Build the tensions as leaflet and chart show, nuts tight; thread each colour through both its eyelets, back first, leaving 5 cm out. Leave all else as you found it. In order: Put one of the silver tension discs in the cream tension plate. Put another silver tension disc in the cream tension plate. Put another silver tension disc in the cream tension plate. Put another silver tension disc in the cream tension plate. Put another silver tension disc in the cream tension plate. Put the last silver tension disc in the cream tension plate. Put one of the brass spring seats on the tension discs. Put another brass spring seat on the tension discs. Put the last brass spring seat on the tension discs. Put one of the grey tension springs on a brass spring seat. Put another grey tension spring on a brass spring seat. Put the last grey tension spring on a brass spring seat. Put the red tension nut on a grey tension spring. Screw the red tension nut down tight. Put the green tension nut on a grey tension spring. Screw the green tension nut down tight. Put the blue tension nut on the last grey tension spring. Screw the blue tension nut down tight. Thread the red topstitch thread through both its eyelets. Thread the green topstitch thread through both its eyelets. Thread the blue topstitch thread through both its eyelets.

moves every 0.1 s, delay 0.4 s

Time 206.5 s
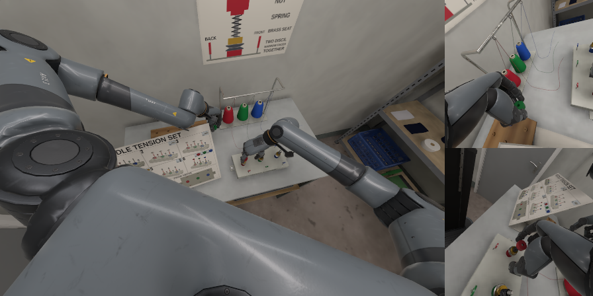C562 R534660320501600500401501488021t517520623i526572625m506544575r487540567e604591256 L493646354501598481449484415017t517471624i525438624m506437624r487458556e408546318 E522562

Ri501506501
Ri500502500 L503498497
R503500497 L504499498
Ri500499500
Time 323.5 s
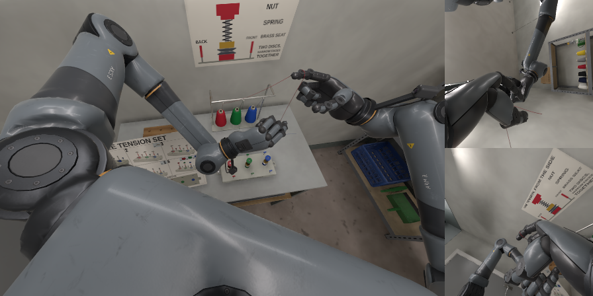C562 R548559314407480469468500595050t517501624i528591625m506544575r487540567e614593220 L541588317567500575444567550013t517474624i525433625m506456575r487460566e440545333 E522562

L508500507t500496500
Lt500499500i500503499
L500500500t500497499i499505498m500500498r500500499
L499500500t500496500i500503500m500500501r500500501
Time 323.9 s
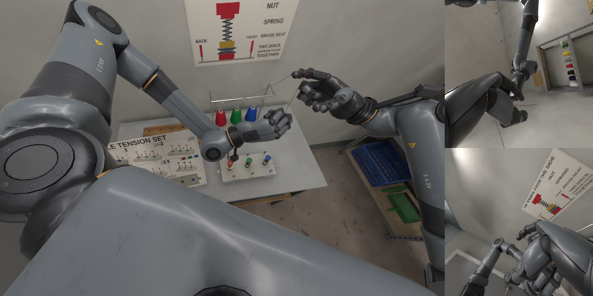C562 R548558314407480469468500595050t517501624i528591625m506544575r487540567e614593220 L546587323567500575439557555007t517471624i525438625m506456575r487460566e439542333 E522562

Lt500496500i500503500m500500501
Li500502501m500500501r500500501
Lt500496500i500505500
Lt500496500
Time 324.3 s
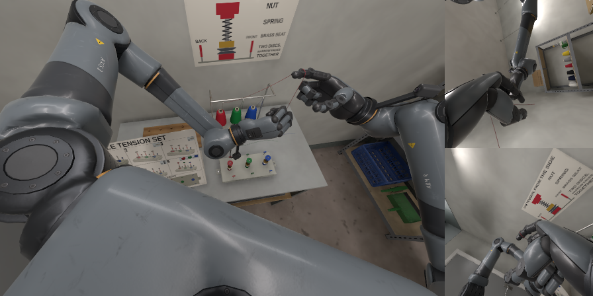C562 R548558314407480469468500595050t517501624i528591625m506544575r487540567e614593221 L547587324567500575439557555002t517468623i524442624m506456574r487460566e440542333 E522562

Lt500496500i500505500
Lt500496500
Lt500496500i500503500
Lt500496500i500506498
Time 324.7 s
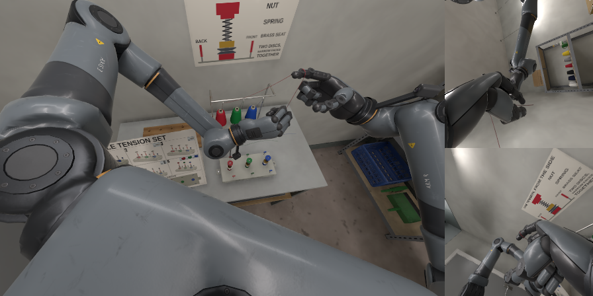C562 R548558314407480469468500595050t517501624i528591625m506544575r487540567e614593220 L546587324567500575439557555000t517463623i524446625m506456575r487460567e439542333 E522562

Lt500495500
Lt500495500
Li500501500
Lt501494498i500504499m500500499r500500499
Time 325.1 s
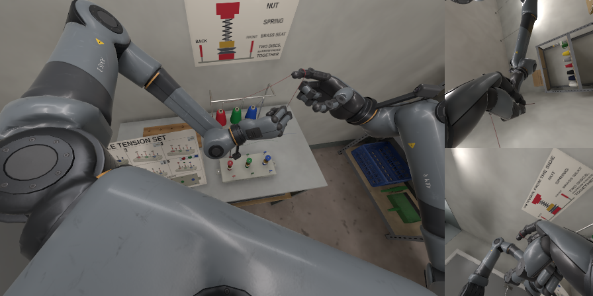C562 R548558314407480469468500595050t517501624i528591625m506544575r487540567e614593221 L546587324567500575439557555000t517460624i524449625m506456575r487460567e440542333 E522562

Lt501493498i499506498m500500497r500500497
Lt501493498
Lm500500497r500500497
Lm500500497r500500497
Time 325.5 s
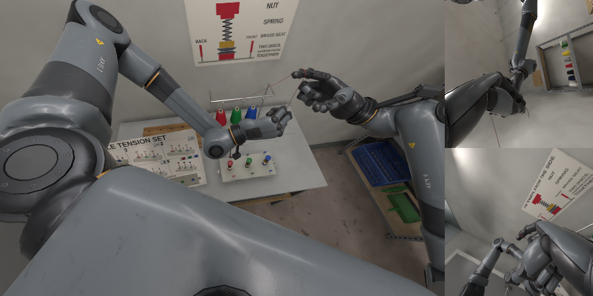C562 R548558314407480469468500595050t517501624i528591625m506544575r487540567e614593221 L546587324567500575439557555000t516459625i524449625m506456575r487460567e439542333 E522562

Lm500500497
Lr500499498
hold
hold
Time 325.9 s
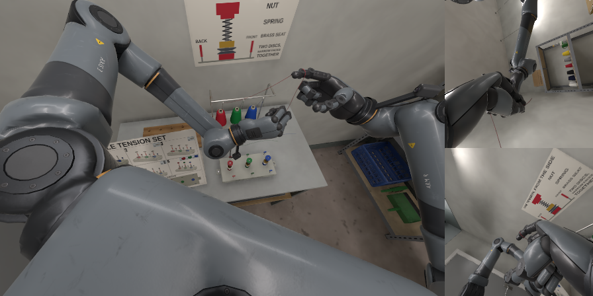C562 R548558314407480469468500595050t517501624i528591625m506544575r487540567e614593221 L546587324567500575439557555000t516458624i524450625m506456571r487459563e439542333 E522562

hold
hold
hold
hold
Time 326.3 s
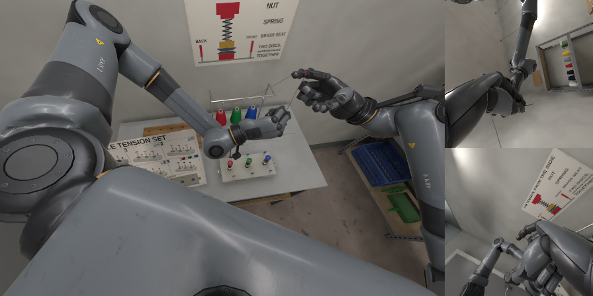C562 R548558314407480469468500595050t517501624i528591625m506544575r487540567e614593221 L546587324567500575439557555000t516458624i524450625m506456569r487459561e439542333 E522562

hold
hold
hold
L496494502
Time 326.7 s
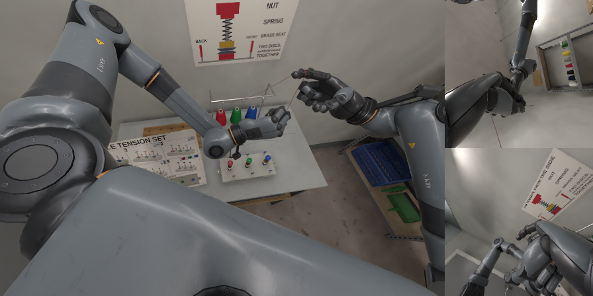C562 R548558314407480469468500595050t517501624i528591625m506544575r487540567e614593221 L546587324567500575439557555000t516458624i524450625m506456569r487459561e439542333 E522562

L493488503
L495491502
hold
hold
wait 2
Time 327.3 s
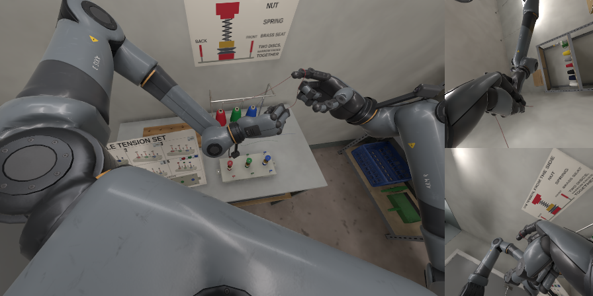C562 R548558314407480469468500595050t517501624i528591625m506544575r487540567e614593220 L545584325567500575439557555000t516458624i524450625m506456569r487459561e436539332 E522562

hold
hold
R507503505502500494500
R515507510504500489500
